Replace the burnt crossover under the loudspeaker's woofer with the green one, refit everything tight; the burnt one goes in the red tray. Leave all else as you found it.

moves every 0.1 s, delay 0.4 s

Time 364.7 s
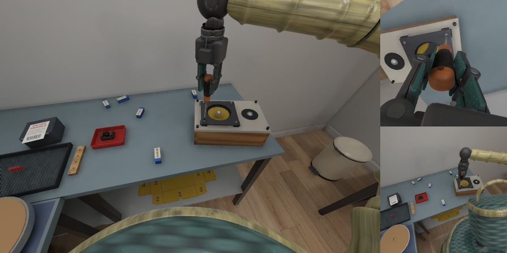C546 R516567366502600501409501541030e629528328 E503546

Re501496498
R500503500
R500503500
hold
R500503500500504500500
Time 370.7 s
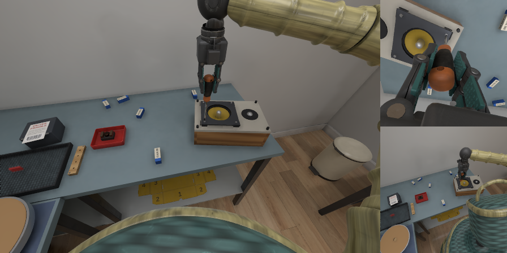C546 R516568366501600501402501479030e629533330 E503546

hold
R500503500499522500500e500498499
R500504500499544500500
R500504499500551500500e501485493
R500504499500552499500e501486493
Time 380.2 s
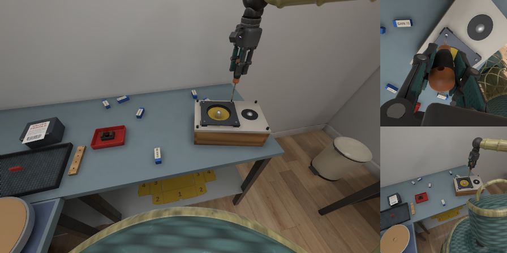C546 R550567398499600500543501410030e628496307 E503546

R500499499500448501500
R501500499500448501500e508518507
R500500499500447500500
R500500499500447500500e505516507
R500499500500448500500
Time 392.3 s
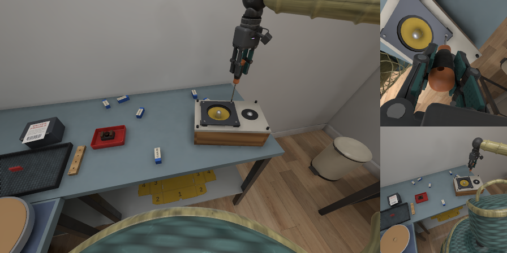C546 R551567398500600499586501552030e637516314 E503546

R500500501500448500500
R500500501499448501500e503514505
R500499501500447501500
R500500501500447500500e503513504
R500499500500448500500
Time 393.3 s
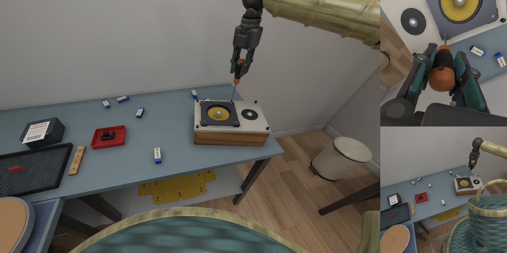C546 R551568398501600500419501558030e640530320 E503546

R499507500500489500500
R499505500
hold
hold
hold
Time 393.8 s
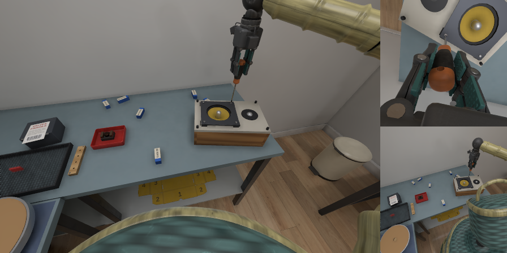C546 R551569399500600501403501476030e641535322 E503546

R500503500500523500500e500499499
R500503499500545500500e500496498
R500503499500553500500
R500503499500553500500e500491496
R499503499500553500500
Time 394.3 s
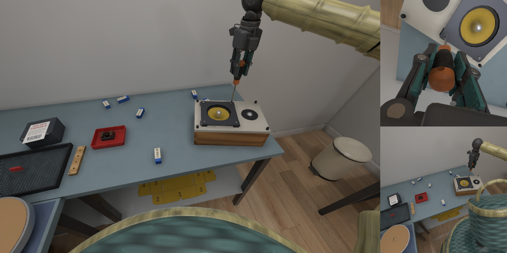C546 R551569399501600501403501475030e641535322 E503546

R499503499499553500500e498490497
R499503499500554500500
R499503500500554500500e498490496
R499503500500554500500
R499503500500554500500e498490496
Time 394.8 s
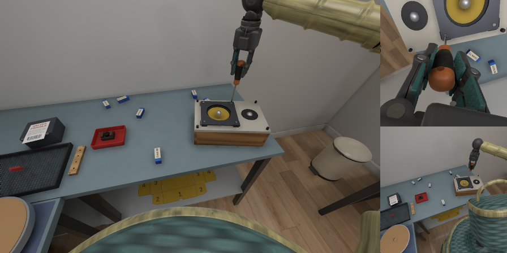C546 R552569398501600501420500561030e640531320 E503546

R499503499500554500500
R499503500500554500500e498489496
R499503500499554500500
R499503500499554500500e496488496
R498503500500553499500
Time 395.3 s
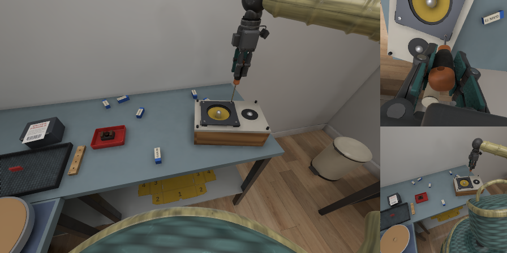C546 R551569398501600499508501600030e639524318 E503546

R498503500500553499500e495488496
R499503500499554500500
R499503501499554500500e495486494
R499503500500554500500
R499504500500554500500e494485494
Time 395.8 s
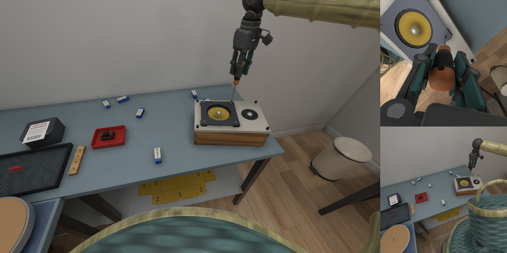C546 R551569398500600499587501549030e637517315 E503546

R499503501500554500500e494486495
R499503501499553500500
R500504501499554500500e491482493
R500503500500551500500e491484493
R500499501500532500500
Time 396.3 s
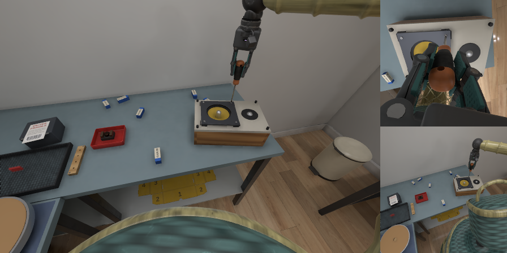C546 R551569398499600500589501453030e634508311 E503546

R499496501499508500500
R499495500500481500500e503506504
R499497499501459500500e509515506
R500500499500450500500
R500500499500448500500e509518508
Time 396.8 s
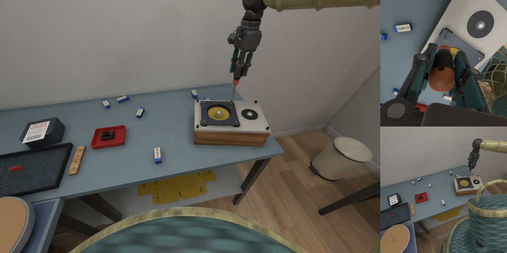C546 R550568399499600500523501403030e630500308 E503546

R499499499500448500500
R500500498500447500500e508518507
R500500499500447500500
R501500499500447500500e506518507
R500499500500448501500
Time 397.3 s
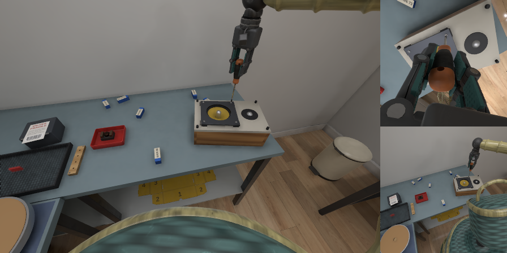C546 R550568398499600500586501448030e634508311 E503546

R501500499499448501500e505516506
R501500500500447500500
R500500500500447500500e504514506
R499499500500448500500
R500500500500448500500e503514506
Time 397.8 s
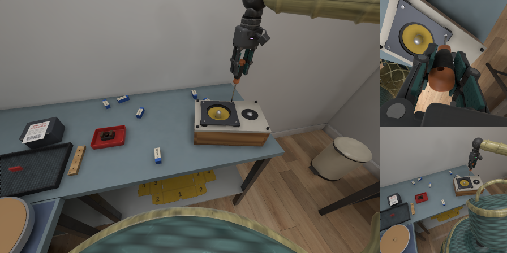C546 R551567398499600499590501543030e637517315 E503546

R500500500500448500500
R501500501500447500500e503514505
R500499501500447501500
R500500501500448501500e503513504
R500499501500448500500
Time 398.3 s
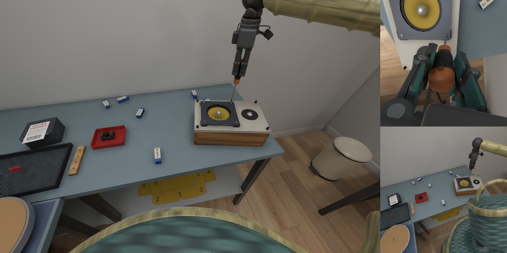C546 R551568398501600499524501597030e639523317 E503546

R499500500500447500500e501512505
R499499500500447500500
R499500501500448500500e502512504
R499500501500447501500
R499501501500451501500e501511504
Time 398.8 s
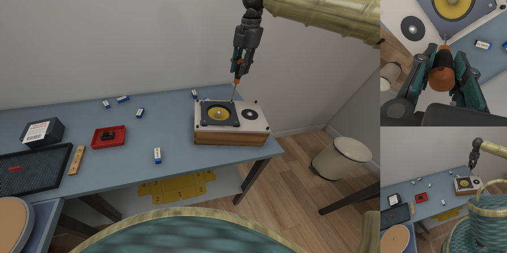C546 R551568398501600500432501573030e640529320 E503546

R499504500500469500500
R499506499
R499505499
hold
R499503500499500500500
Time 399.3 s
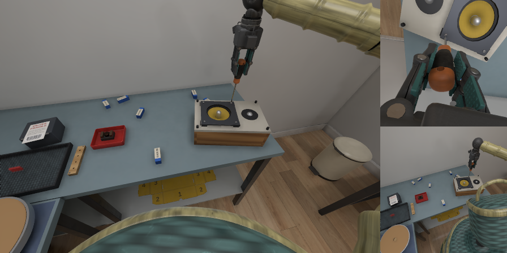C546 R551568399500600501401500485030e641535322 E503546

hold
R499503500499504500500
R500503500500522500500e501499499
R500503499500542500500
R500503499500552500500e500492496
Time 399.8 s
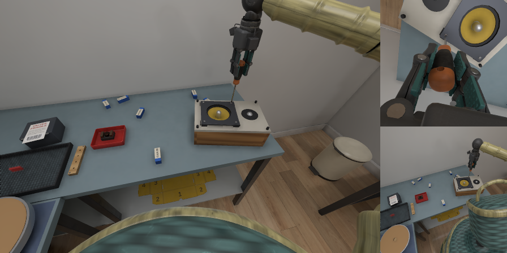C546 R551569399501600501403501475030e641536322 E503546

R500503499500553500500
R499503499499554500500e499492497
R499503499499554500500
R499503499500553500500e499491497
R499503499500554500500
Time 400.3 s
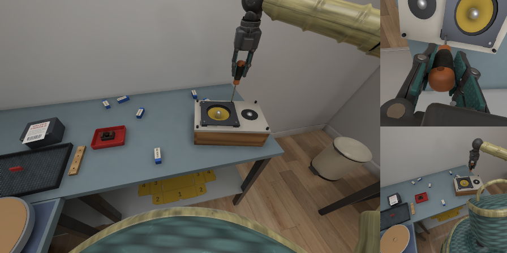C546 R551569399501600501403501526030e641534321 E503546

R499503499500554500500e498490496
R499503499500554500500
R499503500500553500500e498490496
R499503500499554500500
R499503500499554500500e497489496
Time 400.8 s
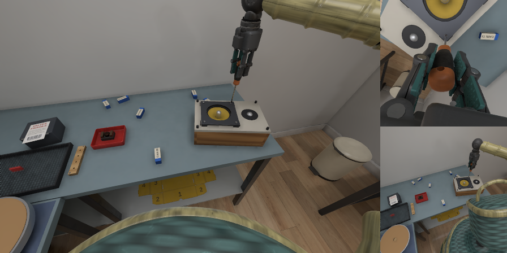C546 R551569398501600500469500595030e640528319 E503546

R499503500500554499500
R499503500500553499500e497489496
R499503500499554500500
R499503500499554500500e495486495
R498503500500554499500
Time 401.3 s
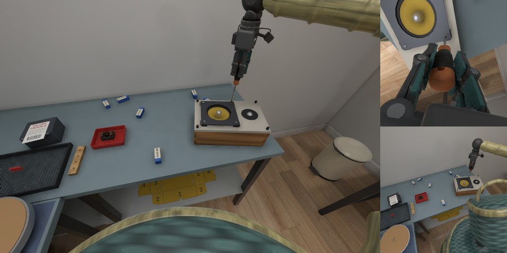C546 R551569398500600499562501578030e639521316 E503546

R498503500499554499500e494485495
R499503501499554500500
R500503501499554500500e494486494
R500503500500554500500
R499503500500553499500e492483493
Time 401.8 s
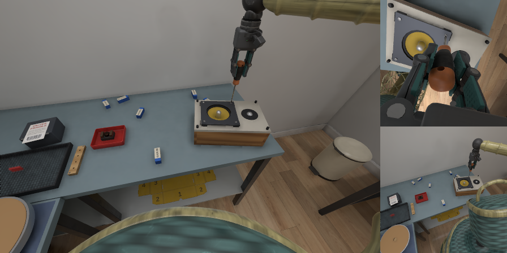C546 R551569398499600500600501492030e636513313 E503546

R499503501499550499500
R500499501499532500500
R499496500499509500500
R499495500500481500500e504508504
R499497499500459500500e509517507
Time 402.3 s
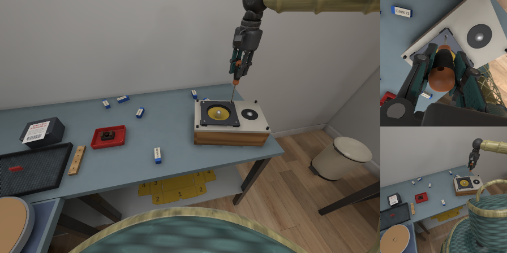C546 R550569398499600501539501408030e631502309 E503546

R500500499500449500500
R500500499500448500500e509518507
R499499499500448501500
R500500499500448501500e507517507
R500500499500447500500e506517507
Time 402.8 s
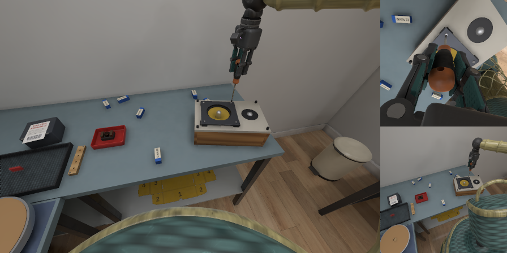C546 R550568398499600500559501419030e633506310 E503546

R501500499500447500500
R501499499500447500500e505515506
R500499499500448500500
R501500500500448500500e504515506
R500500500500447500500
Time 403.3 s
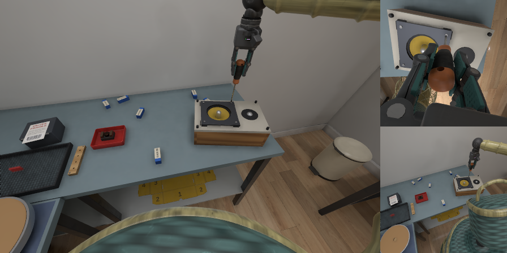C546 R550568398499600499600501505030e637515314 E503546

R500500500500448500500e503514506
R500500500500448501500
R501500501500447501500e503514505
R501499501500447500500
R500499501500447500500e501511505
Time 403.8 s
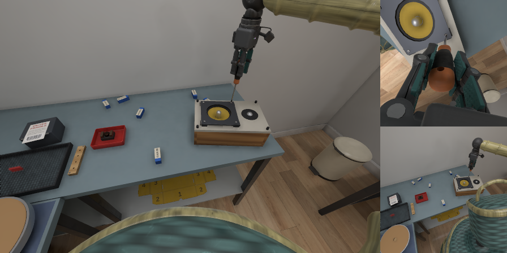C546 R551568398501600499559500581030e638521316 E503546

R499500500500448500500e501513506
R499500501500448500500
R500500501500448500500e501512505
R499499501500447500500
R499500501500447501500e502512504
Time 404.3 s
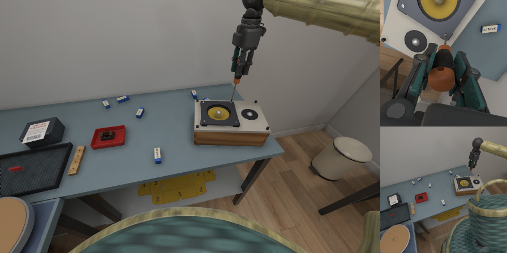C546 R551568398501600500465501594030e640528319 E503546

R499499501500447501500
R499501500500451500500e501511504
R498504500500469500500
R499507500
R499505500
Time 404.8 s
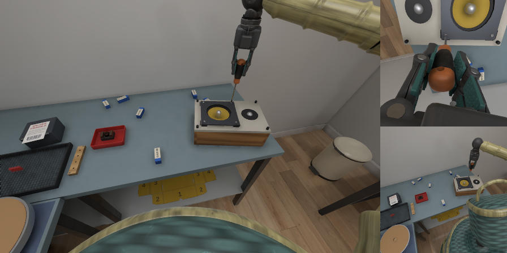C546 R551568399501600501403501522030e641534321 E503546

hold
R499503500
hold
R500503500500504500500
R500503499500521500500e500499499
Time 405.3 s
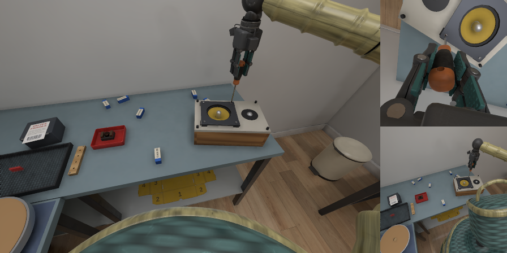C546 R551569399500600501403501475030e641537323 E503546

R500503499500541500500
R500504499499550500500e499493498
R500504499499552500500e499492498
R500504499499552500500e499491497
R499504499500553500500e499491497
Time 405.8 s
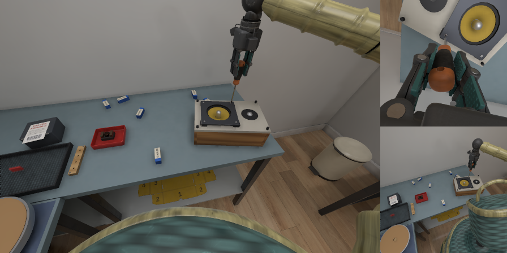C546 R551569399501600501401501488030e641537322 E503546

R499504499500553499500e498490497
R499504499499553500500e498489496
R499505499499553500500e499491496
R499505499500553500500e498491497
R499505500499553500500e498490496
